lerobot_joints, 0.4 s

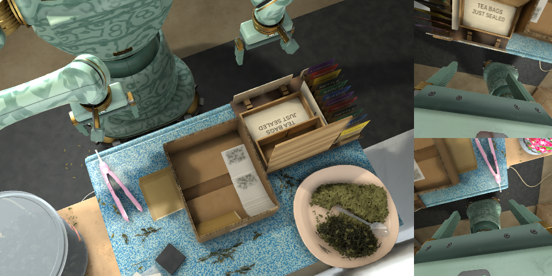R joints 124 29 -85 116 -113 116 -131, 450 -82 213, 0 0 -100, 0 -100 0, 110. L joints 8 117 19 133 140 -91 75, 401 324 192, 0 0 -100, 0 -100 0, 110. Torso joints 137. Base. Camera 893 3 1147, -32 11 -94, 36 93 -2
{"right_j1.pos": 123.7, "right_j2.pos": 29.0, "right_j3.pos": -85.4, "right_j4.pos": 115.6, "right_j5.pos": -112.6, "right_j6.pos": 116.5, "right_j7.pos": -131.1, "right_grip.pos": 100, "left_j1.pos": 7.9, "left_j2.pos": 117.1, "left_j3.pos": 18.9, "left_j4.pos": 133.4, "left_j5.pos": 140.5, "left_j6.pos": -90.9, "left_j7.pos": 74.7, "left_grip.pos": 100, "t1.pos": 137.0, "forward.pos": 0.0, "left.pos": 0.0, "turn_left.pos": 0.0}

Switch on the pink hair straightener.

{"right_j1.pos": 118.9, "right_j2.pos": 31.1, "right_j3.pos": -87.6, "right_j4.pos": 112.7, "right_j5.pos": -117.2, "right_j6.pos": 115.3, "right_j7.pos": -116.2, "right_grip.pos": 64, "left_j1.pos": 8.0, "left_j2.pos": 117.0, "left_j3.pos": 18.9, "left_j4.pos": 133.4, "left_j5.pos": 140.5, "left_j6.pos": -91.0, "left_j7.pos": 74.7, "left_grip.pos": 100, "t1.pos": 137.0, "forward.pos": 0.0, "left.pos": 0.0, "turn_left.pos": 0.0}
